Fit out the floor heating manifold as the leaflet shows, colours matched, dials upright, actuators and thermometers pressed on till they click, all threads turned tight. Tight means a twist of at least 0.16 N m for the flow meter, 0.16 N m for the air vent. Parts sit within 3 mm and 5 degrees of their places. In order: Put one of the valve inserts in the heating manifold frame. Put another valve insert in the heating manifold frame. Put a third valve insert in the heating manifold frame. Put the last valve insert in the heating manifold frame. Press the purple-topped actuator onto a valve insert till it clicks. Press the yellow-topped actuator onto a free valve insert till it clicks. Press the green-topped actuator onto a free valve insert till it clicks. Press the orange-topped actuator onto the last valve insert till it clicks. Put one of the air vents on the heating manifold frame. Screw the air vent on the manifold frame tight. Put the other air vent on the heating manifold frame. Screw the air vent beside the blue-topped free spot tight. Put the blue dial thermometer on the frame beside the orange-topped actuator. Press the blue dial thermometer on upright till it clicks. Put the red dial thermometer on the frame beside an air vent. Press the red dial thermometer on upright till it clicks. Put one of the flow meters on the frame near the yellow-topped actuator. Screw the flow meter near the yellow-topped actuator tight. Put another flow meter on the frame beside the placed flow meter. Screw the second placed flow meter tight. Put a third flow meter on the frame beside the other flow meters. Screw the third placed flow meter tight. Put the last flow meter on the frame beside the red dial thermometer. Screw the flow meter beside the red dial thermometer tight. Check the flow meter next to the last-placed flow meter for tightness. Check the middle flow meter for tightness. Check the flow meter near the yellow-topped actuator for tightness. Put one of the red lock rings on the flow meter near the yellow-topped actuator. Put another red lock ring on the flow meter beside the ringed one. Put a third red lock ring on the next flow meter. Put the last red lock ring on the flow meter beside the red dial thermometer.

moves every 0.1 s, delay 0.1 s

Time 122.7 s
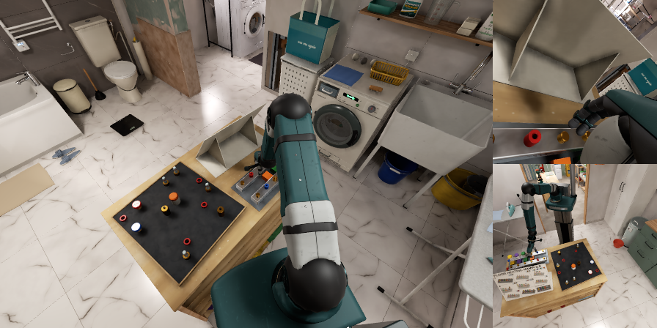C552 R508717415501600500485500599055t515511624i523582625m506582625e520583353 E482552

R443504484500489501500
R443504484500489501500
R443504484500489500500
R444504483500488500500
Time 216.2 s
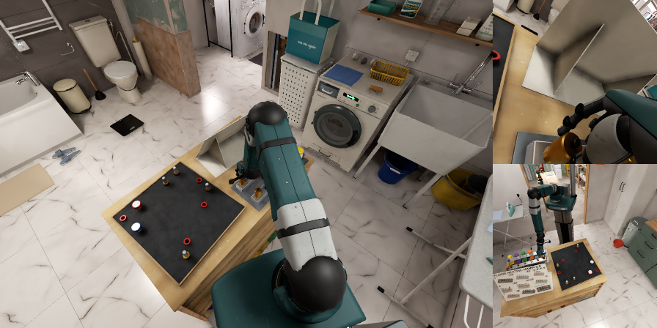C552 R493725407500600500474500597003t501534624i531559625m507544570e511588354 E482552

Rt514508499i492489496
Rt514510498i491488495
Rt515511496i491488494
Rt515513495i492487494
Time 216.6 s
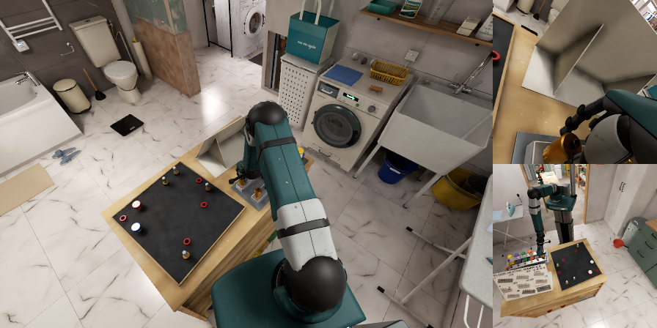C552 R493725407500600500474500597010t505529625i526563626m507544570e511588354 E482552

Rt515515495i493486494
Ri494485495
Rt512518495
Rt505500500i496501500
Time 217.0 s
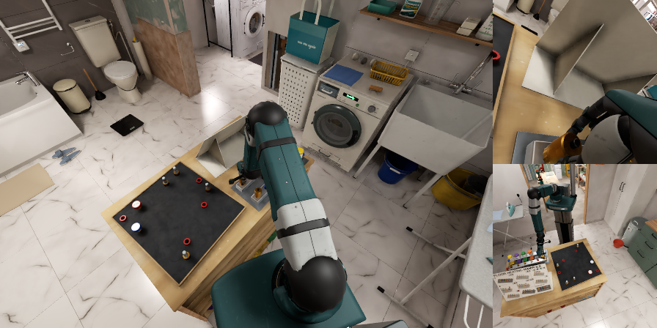C552 R493725407500600500474500597015t515525625i516567626m507544570e511588354 E482552

Rt504497500i498503500
Rt502496500i498505500
Rt498497500i503503500
Rt489499500i510500500
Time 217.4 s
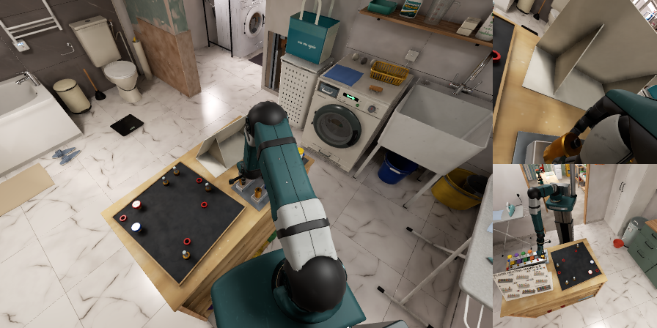C552 R493725407500600500474500597021t516521625i516571626m507544570e511588354 E482552

Rt482504500i516495500
Rt482509499i516492499
Rt490510499i509491499
Rt502513499i500488498
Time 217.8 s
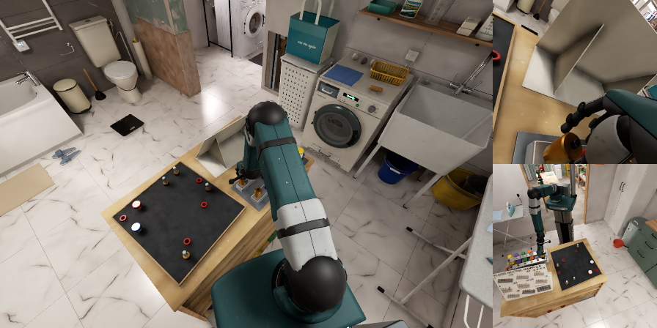C552 R493725407500600500474500597011t497528625i533564625m507544570e511588354 E482552

Rt510515499i492485497
Rt513516498i491484495
Rt514510499i492488496
Rt515510499
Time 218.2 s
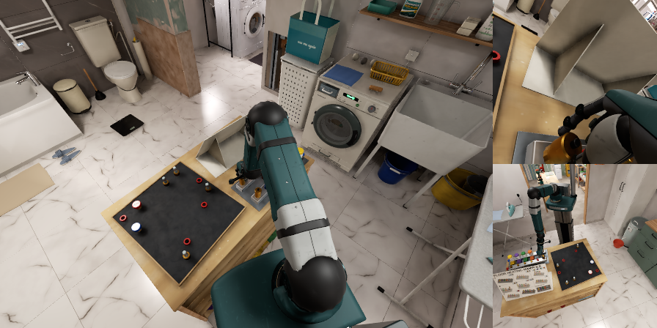C552 R493725407500600500474500597005t500532624i531559626m507544570e511588354 E482552

Rt515510498i491488495
Rt515512497
Rt516514496i491488494
Rt516515495i492487494
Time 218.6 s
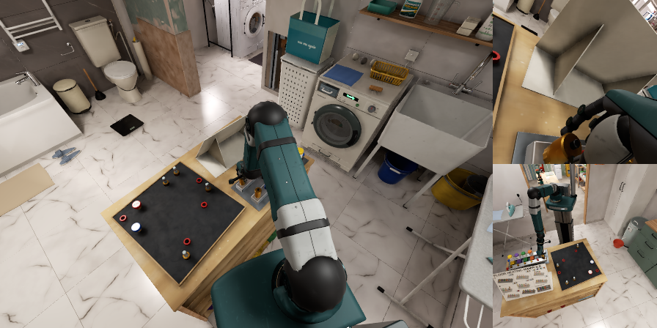C552 R493725407500600500474500597013t506526625i524564626m507544570e511588354 E482552

Rt516517495i493486494
Ri495484495
Rt511519495
Rt504499499i497502500
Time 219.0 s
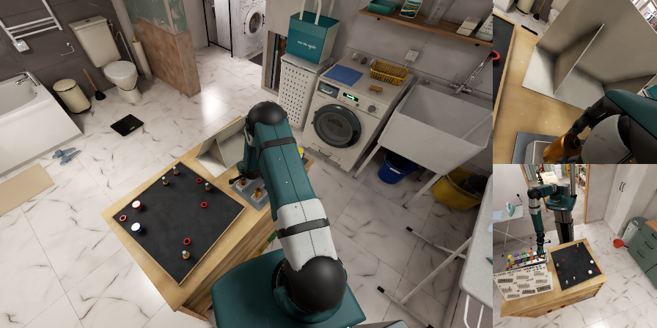C552 R493725407500600500474500597016t515525625i515567626m507544570e511588354 E482552

Rt502496500i498504500
R500500500t499496500i500504500
Rt493498500i507502500
Rt485502500i514498500
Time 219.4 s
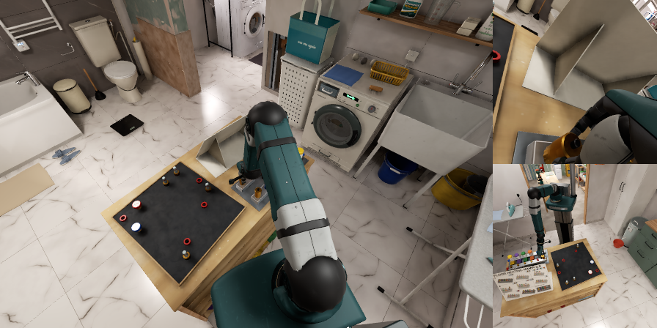C552 R493725407500600500474500597021t513521625i518571626m507544570e511588354 E482552

Rt482507500i518493500
Rt486509500i513491500
Rt496512500i504489499
Rt507515499i495486497
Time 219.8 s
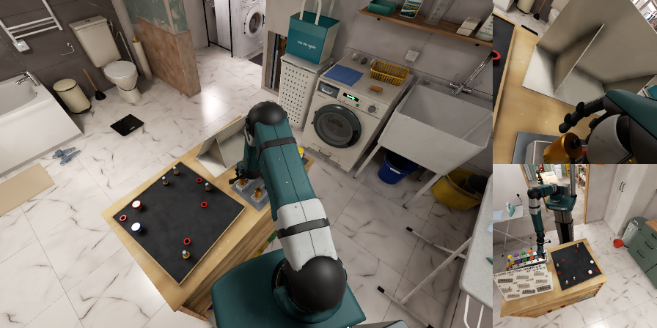C552 R493725407500600500474500597009t497529625i533562626m507544570e511588354 E482552

Rt513517498i491484495
R500500500t515511499i492488496
Ri492488496
Rt514509498i491489495
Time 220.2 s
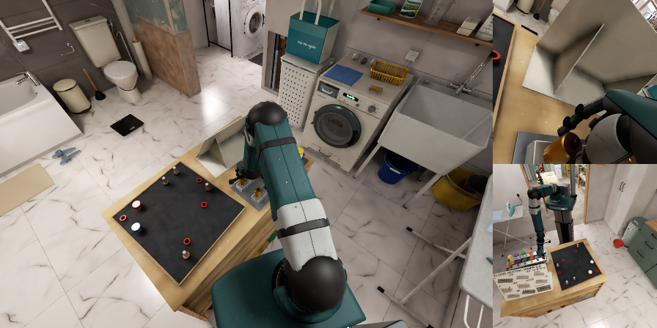C552 R493725407500600500474500597006t502531625i530560626m507544570e511588354 E482552

Rt514511497
Rt515512496i491488494
Rt515514495i492486494
Rt515516495i492486494
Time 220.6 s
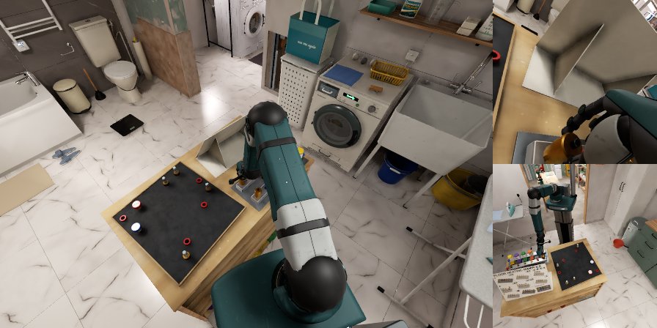C552 R493725407500600500474500597013t507526625i523564626m507544570e511588354 E482552

Rt513517495
Rt511519495i497483495
Rt504500499i497501500
Rt503496499i498504500
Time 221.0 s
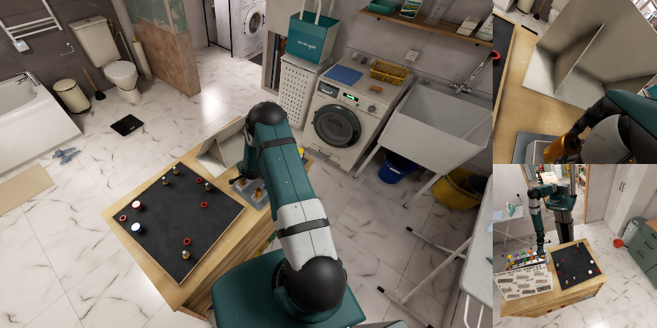C552 R493725407500600500474500597016t516525625i515567626m507544570e511589354 E482552

Ri499504500
R500500500t496497500i504503500
Rt487500500i511499500
Rt482505500i517495500
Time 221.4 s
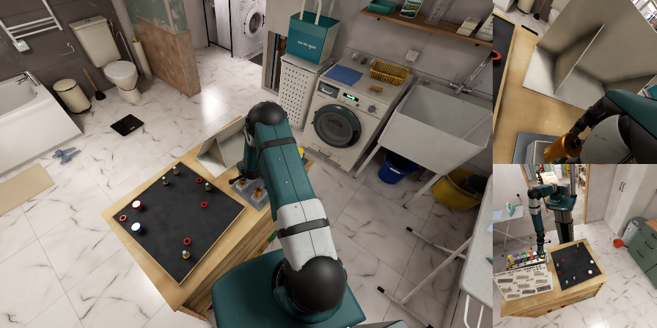C552 R493725407500600500474500597022t513521624i519571626m507544570e511588354 E482552

Rt483509500i515492500
Rt492511500i507491499
Rt503514500i498487498
Rt512516499i492484496
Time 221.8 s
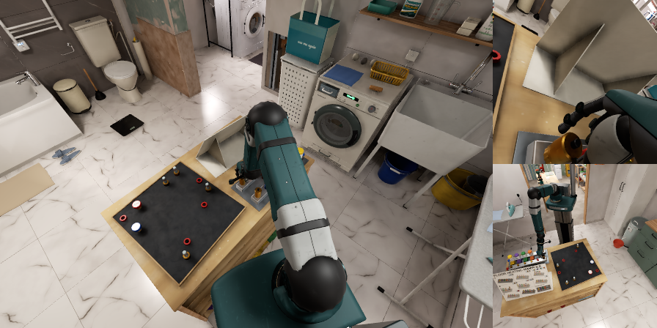C552 R493725407500600500474500597006t498531625i532561625m507544570e511588354 E482552

Rt515511499i492487496
hold
Rt515510498i492488495
Ri492488495
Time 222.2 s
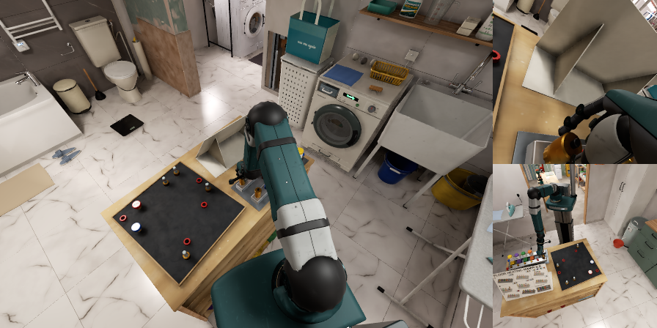C552 R493725407500600500474500597008t502529625i529561626m507544570e511588354 E482552

Rt515513497i491488495
Rt516514496i492487494
Rt516515495i492486494
Ri494485494
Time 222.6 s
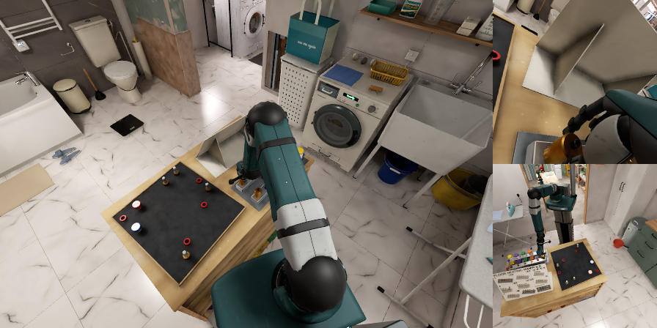C552 R493725407500600500474500597014t508526625i522565626m507544570e511589354 E482552

Rt513518495i495484495
Rt506501500i496501500
Rt504498499i498503500
Rt502496500i499504500
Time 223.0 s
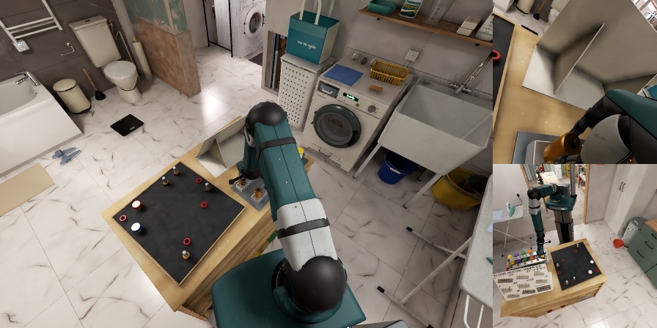C552 R493725407500600500474500597018t516523625i515568626m507544570e511589354 E482552

Rt499497500i501503500
Rt491499500i508501500
Rt484504500i515496500
Rt482508500i518492500
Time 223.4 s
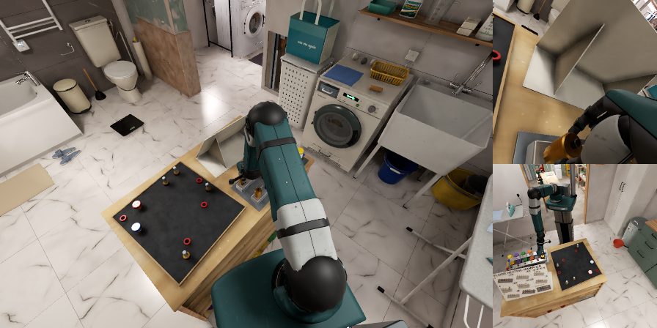C552 R493725407500600500474500597021t509521625i523570626m507544570e511588354 E482552

Rt488510500i511491500
Rt499512499i502489498
Rt509515498i493485496
Rt513516498i490484495
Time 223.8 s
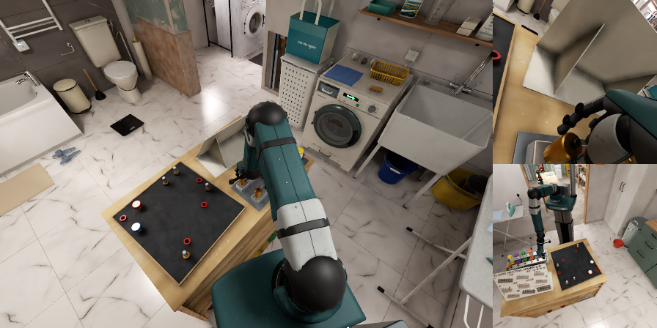C552 R493725407500600500474500597005t499532625i532559625m507544570e511589354 E482552

Rt515510499i492488496
R500500500i492488496
Rt515511498i492488495
Rt515512497i492488495
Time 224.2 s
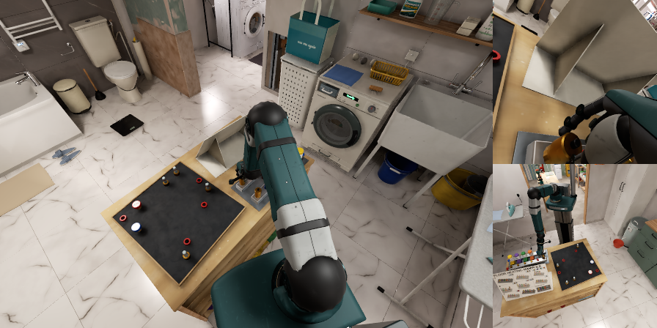C552 R493725407500600500474500597008t502529625i529561626m507544570e511589354 E482552

Rt515514496i491487494
Rt516515495i492486494
Rt515516495i493485494
Rt513518495i495484495
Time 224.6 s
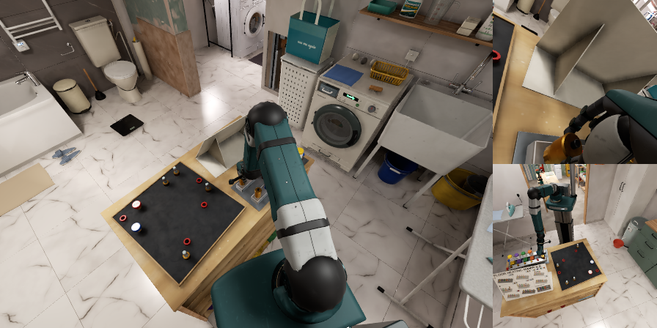C552 R493725407500600500474500597015t512525625i519566626m507544570e511589354 E482552

Rt511519495
Rt505499500i497502500
Rt502496499i498504499
Ri499504499
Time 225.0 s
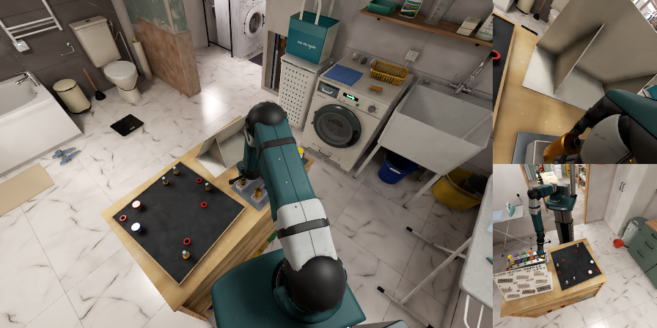C552 R493725407500600500474500597019t517523625i515569626m507544570e511589354 E482552

Rt494497500i505502500
Rt486501500i513499500
Rt482506500i518494500
Rt484509500i514492500
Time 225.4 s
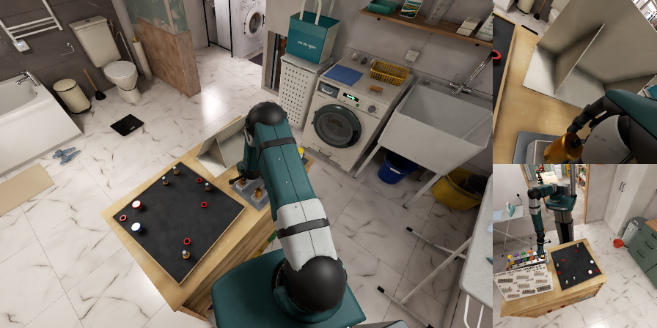C552 R493725407500600500474500597017t502524625i530568626m507544570e511589354 E482552

Rt494511500i506490500
Rt505514500i496486498
Rt513517498i491483495
Rt515511499i492487496
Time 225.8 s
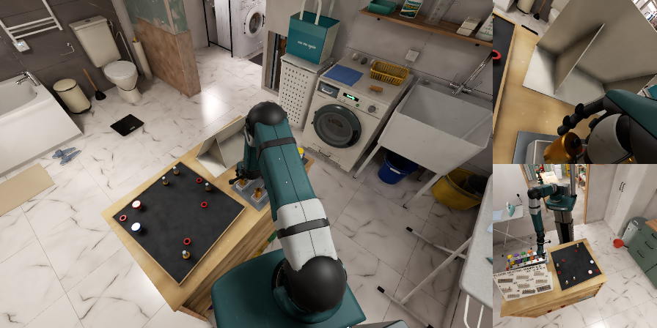C552 R493725407500600500474500597005t499532625i532559626m507544570e511589354 E482552

hold
Rt515510498i492488495
Rt515511497i491488494
R500500500t515513496i490488494
